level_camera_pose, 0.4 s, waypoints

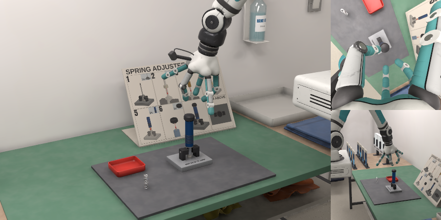R 82 412 1318, -25 95 17, 76 8 64, 49, tips 0 -32 146, 112 -36 130, 19 26 146, -19 27 146, -113 -36 129. Camera 1417, -1 33 94, 100 2 0
R521603580475595517576508564049t500500500i500500500m500500500r500500500l500500500

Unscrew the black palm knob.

R518608581488598513597509523048t500500501i501499499m500500501r500500501l502500501
